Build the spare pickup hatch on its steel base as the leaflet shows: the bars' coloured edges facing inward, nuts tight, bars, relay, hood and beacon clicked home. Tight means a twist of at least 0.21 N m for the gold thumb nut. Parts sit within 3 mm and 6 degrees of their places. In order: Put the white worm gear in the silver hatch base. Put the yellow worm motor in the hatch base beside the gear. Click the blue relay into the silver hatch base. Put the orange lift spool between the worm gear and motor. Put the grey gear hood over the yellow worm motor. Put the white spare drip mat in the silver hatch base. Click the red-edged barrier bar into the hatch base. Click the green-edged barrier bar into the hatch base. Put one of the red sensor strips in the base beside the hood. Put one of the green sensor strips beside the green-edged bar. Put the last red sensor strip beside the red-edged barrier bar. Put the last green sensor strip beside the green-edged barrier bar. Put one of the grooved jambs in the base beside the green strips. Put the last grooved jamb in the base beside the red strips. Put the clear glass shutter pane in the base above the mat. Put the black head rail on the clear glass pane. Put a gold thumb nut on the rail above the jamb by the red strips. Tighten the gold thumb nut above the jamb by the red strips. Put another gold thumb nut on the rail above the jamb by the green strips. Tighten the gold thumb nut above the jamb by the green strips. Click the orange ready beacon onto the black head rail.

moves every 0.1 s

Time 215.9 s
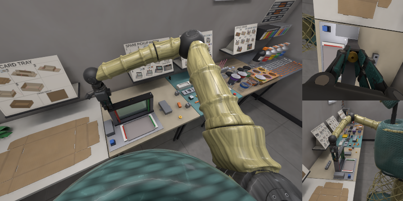C548 R426630357499600500482500598024e541541372 E489548

R500500500499551499500
R500500500499550499500
R500500500500550500500e498489497
R500500500500551500500
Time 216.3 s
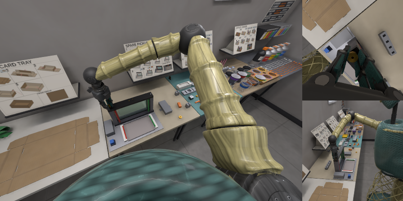C548 R426630358499600500556501583024e540536371 E489548

R500500500499551500500
R500501500500550500500
R500501500500550500500
R500501500499551500500
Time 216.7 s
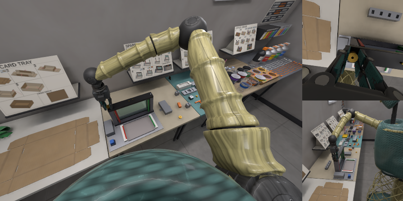C548 R426630358499600500598501520024e537529368 E489548

R500501500499551499500
R500501500500551499500
R500501500500552499500e492482491
R500501500500553499500
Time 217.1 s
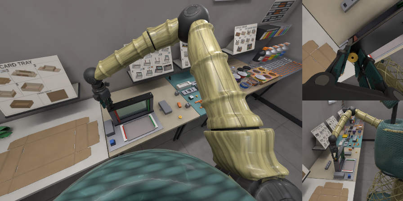C548 R426630358499600500583501444024e534521364 E489548

R501501500500553499500
R501501500500539499500
R501501500500517499500
hold
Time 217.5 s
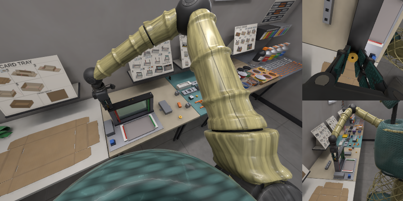C548 R426630358499600500541501409024e531514361 E489548

hold
R500500500500500500500
hold
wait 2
R500500500500479500515
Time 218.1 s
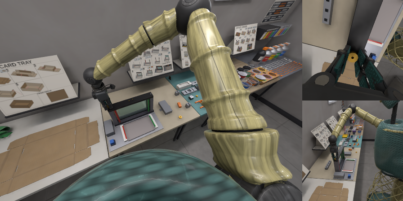C548 R426630357499600500544501410024e531514360 E489548

R501501500500458500500
R501501500500450500500
R500500500500449500500
R499499500500448500500
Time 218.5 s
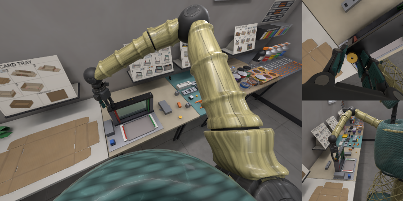C548 R426630358499600499594500466039e535522365 E489548

R499500500500447500500
R499500500501448501500
R500500500501449501500
R500500499500449500500
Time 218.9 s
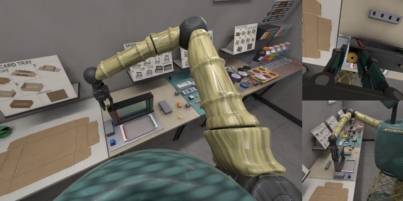C548 R426630358499600500590501544039e538530368 E489548

R500500499500449500500e505519507
R500500500501450500500
R500500500501450500500
R500500499500450500500
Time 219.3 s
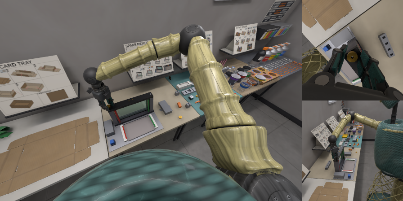C548 R426630357500600500533500594039e540537371 E489548

R499500499500450500500
R499500500500450500500
R500501500500450500500
R500500500500450501500e504516504
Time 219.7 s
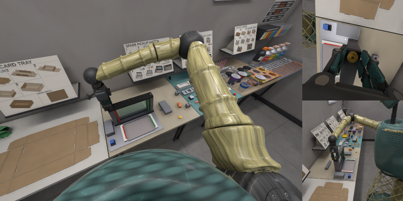C548 R426630357500600499459500591039e541542372 E489548

R500499500501450501500
R500500500501450500500
R500500499501449500500
R499501499500449500500
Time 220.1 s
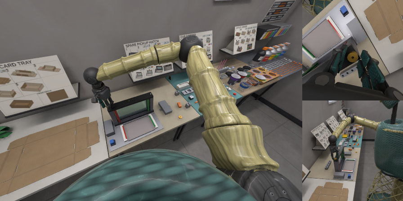C548 R426630357499600500407499536039e542547374 E489548

R500500500500450500500
R500499500501450500500e502510502
R500499500501450500500
R500500500500450500500
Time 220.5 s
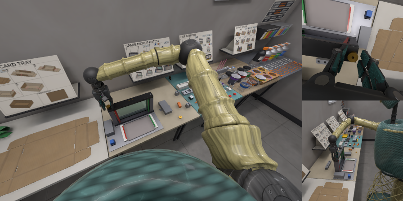C548 R426630358499600500408499461039e543551374 E489548

R499500500500450500500
R500500500501449500500
R500500500501461500500e500507501
R500500499500482500500
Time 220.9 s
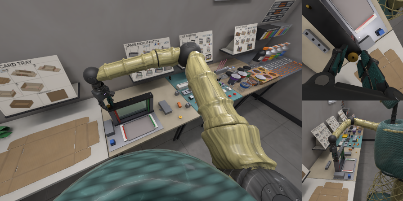C548 R426630358499600500449500414039e543554375 E489548

R500500499500496500500
hold
hold
hold
R500501500500522500477
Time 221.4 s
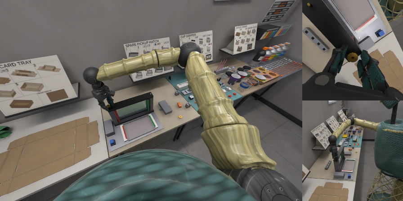C548 R426630357499600500446500416039e543555375 E489548

R500501500499543500500
R499500499499550500500
R499499499500551500500e499494499
R500499500500551500500
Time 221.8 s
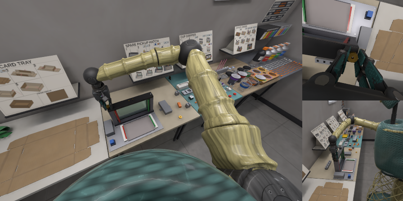C548 R426630357499600500403499476023e543552374 E489548

R500499500499551500500
R500500500499551500500
R500500500500551500490
R500500500500551499500e498490498
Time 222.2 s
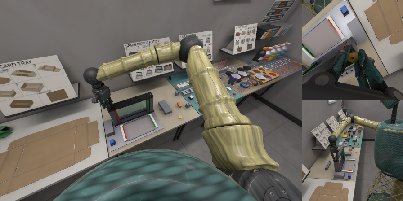C548 R426630357499600500414499551023e542547374 E489548

R500500500499551499500
R500500500499551500500
R500500500499551500500
R500500500499551500500e498492498
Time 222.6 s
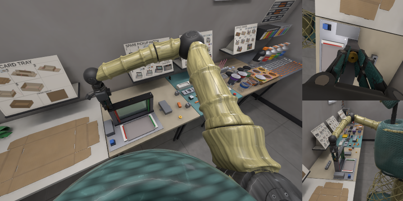C548 R426630357499600500475500597023e541543373 E489548

R500500500499551500500
R500500500499551500500
R500500500499552500500
R500500500499551500500
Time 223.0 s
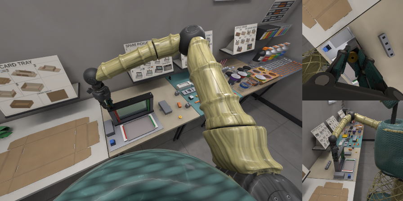C548 R426630357499600501552500586023e540538371 E489548

R500500500499550500500
R500500500499551500500e497489496
R500500500499551500500
R500500500499551500500
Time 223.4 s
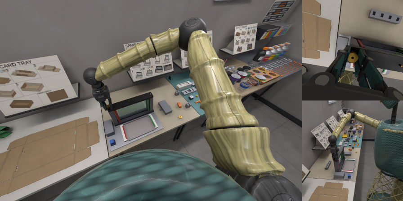C548 R426630357499600500594500534023e538531369 E489548

R500500500499551500500
R500500500499551500500
R500500500499551500500
R500500500500551500500
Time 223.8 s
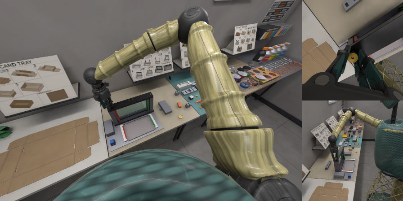C548 R426630357499600500586501449023e535523365 E489548

R500500500500552500500e492483491
R500501500499551499500
R500500500499535499500
R500500500500514500500
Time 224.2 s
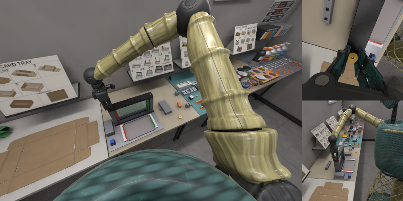C548 R426630357499600500542500409023e532516362 E489548

hold
hold
R500500500500478500516
R500500500500456500500
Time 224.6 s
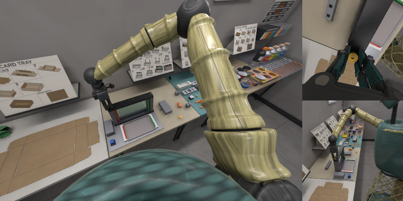C548 R426630358499600500561500420028e533518362 E489548

R500500500500448500500
R500501500501448500500
R500500499501449500500
R499499499500449500500
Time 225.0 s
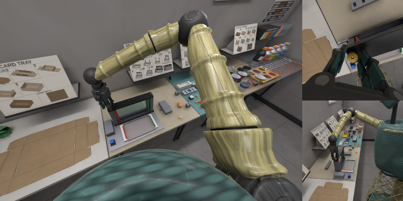C548 R426630357500600500599500487039e536526366 E489548

R500500500500448500500
R500500500500448501500
R500501500500449501500
R500500500501449500500e505517506
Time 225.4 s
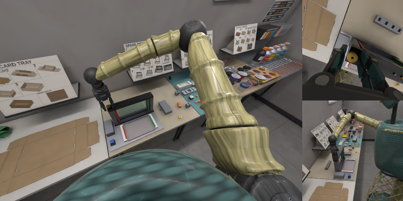C548 R426630357499600499584501554039e539533369 E489548

R500500499501449500500
R499499499501448500500
R500500500500448500500
R500500500500449500500
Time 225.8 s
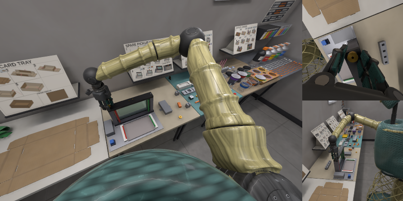C548 R426630357499600500511500599039e540539372 E489548

R500500500501449500500
R500500500501448500500
R499500500500449500500e503515504
R499500500500449500500
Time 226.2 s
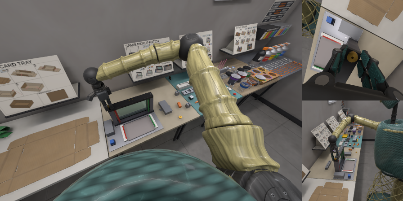C548 R426630358499600500437500578039e542545373 E489548

R500500500500449500500
R500500499501448500500
R500500499501449500500
R500500499500450500500
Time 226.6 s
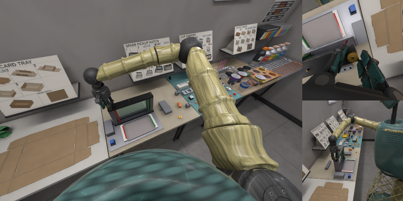C548 R426630357499600500401499511039e542549374 E489548

R500500500500450500500e501511502
R500500500500450500500
R500500500500451500500
R499500500501451501500
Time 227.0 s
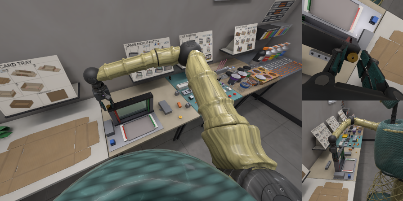C548 R426630357499600499421499439039e543553375 E489548

R499500500501451501500
R500500500501461500500e500507501
R500500500500480500500
R500500499
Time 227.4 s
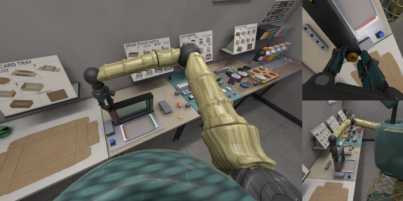C548 R426630357499600499456499410039e543556375 E489548

hold
hold
hold
R500500500500522500477
R500500500500543499500
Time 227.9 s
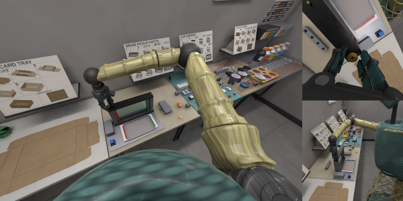C548 R426630357499600500444499417038e543555375 E489548

R500500500499549499500
R500500500499550500500e500495499
R500500500500550500500
R500500500500551500500
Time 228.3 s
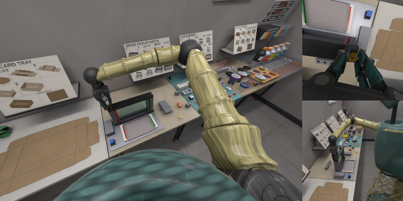C548 R426630357499600500402499479023e542551374 E489548

R500500500499551500490e500494499
R500500500499550500500
R500500500499550500500
R500500500499550500500
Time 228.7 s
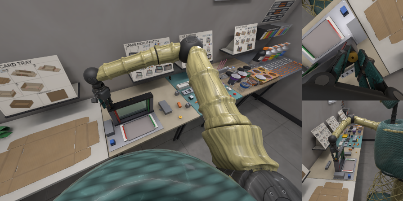C548 R426630357499600500411499545023e542547374 E489548

R500500500500550500500e498492498
R500500500500550500500
R500500500499551500500
R500500500499551499500
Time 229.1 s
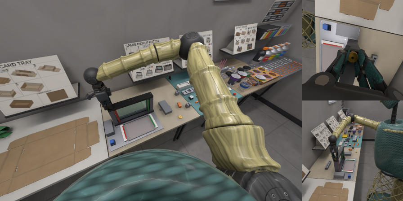C548 R426630357499600500467500594023e542543373 E489548

R500500500499550499500
R500501500499550500500e497490497
R500501500499550500500
R500501500499550500500
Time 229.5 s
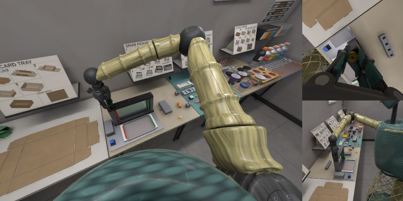C548 R426630357499600500550500586023e540537371 E489548

R500501500499551500500
R500501500499551500500e497489496
R500501500499550500500
R500501500499550500500
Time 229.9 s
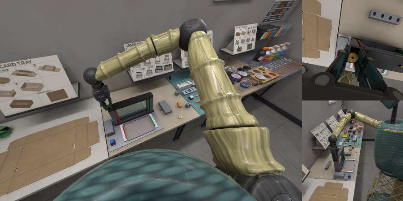C548 R426630357499600500596501526023e538531369 E489548

R500501500499550500500
R500501500499550500500
R500501500499550500500
R500501500499551500500e493484493
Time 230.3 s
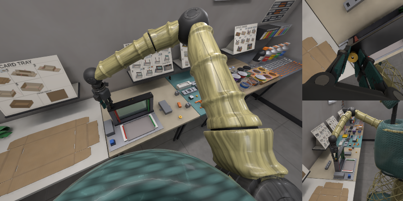C548 R426630357499600500588501452023e535523365 E489548

R500501500499551500500
R500501500499547499500
R500501500500529499500
hold
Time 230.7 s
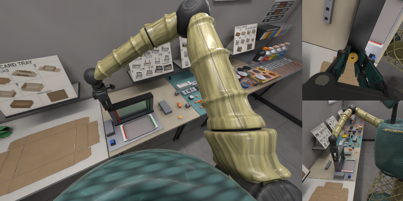C548 R426630358499600500542501409023e532517362 E489548

hold
hold
R500500500500500500500
hold
hold
hold
R500500500500500500500
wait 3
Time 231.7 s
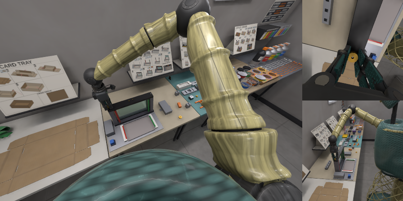C548 R426630357499600500540501408023e532516362 E489548

R500500500500480500516
R500501500500461500500
R500501500500454500500
R500501500500451500500
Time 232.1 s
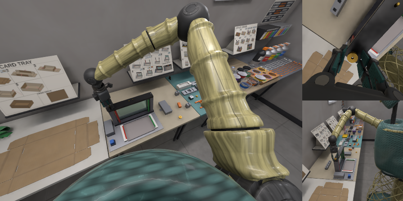C548 R426631357499600500577501437039e534522364 E489548

R500500499501448500500
R500500500501448500500
R500500500500448500500
R500500500500449500500
